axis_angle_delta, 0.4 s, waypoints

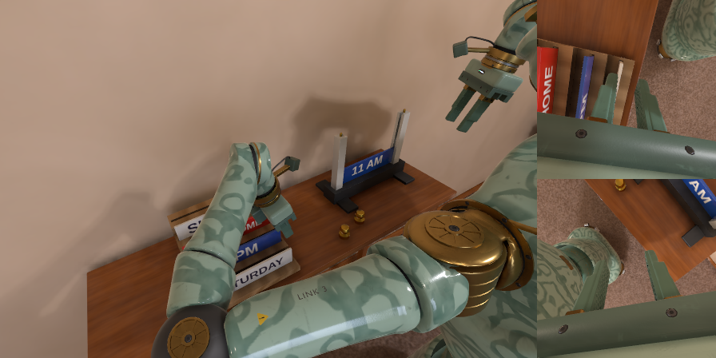R 371 -96 315, 13 29 -95, 90 -43 -1, 43. L 400 341 160, 3 -29 -96, -100 -8 0, 22. Base. Camera 1 511 638, 74 -27 -61, -40 -91 -8

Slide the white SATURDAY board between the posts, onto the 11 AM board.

right position: 0.0 0.0 0.0; rotation: -0.96 -0.24 -0.13 0.1
left position: 0.1 8.0 -4.3; rotation: 0.92 0.40 -0.01 0.4
base: 0.0 0.0 0.0
